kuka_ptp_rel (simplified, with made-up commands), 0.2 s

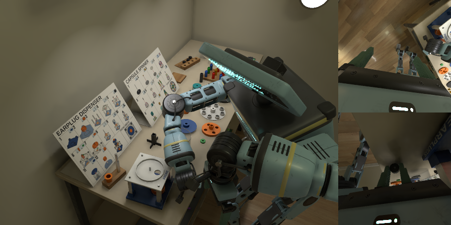R joints 112 -3 -114 87 -75 101 27, 351 -45 19, -29 -57 -77, 89 -46 1, 25. L joints 10 134 36 113 134 -84 41, 398 291 356, 0 -1 -100, 0 -100 1, 110. Torso joints 413. Base. Camera 633 701 1048, -18 -75 -63, -97 23 1

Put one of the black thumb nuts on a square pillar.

R: PTP_REL {A1 1.14, A2 1.39, A3 1.26, A4 2.13, A5 0.48, A6 -0.59, A7 1.42}
R: GRIP(14.8)
